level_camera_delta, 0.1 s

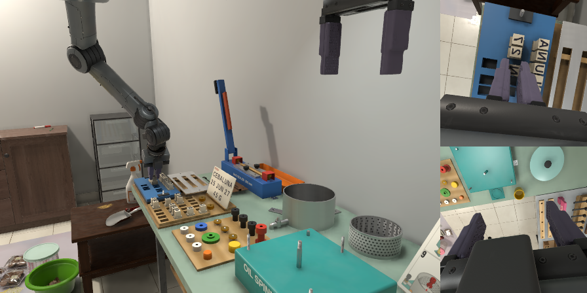R 190 -4 452, 0 100 0, 43 0 -90, 94. L -266 386 1174, -21 87 45, 91 0 43, 16. Base. Camera 455, 0 23 97, 100 2 0

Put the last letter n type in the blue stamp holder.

R500500500 L500505499500500500494 B500500500
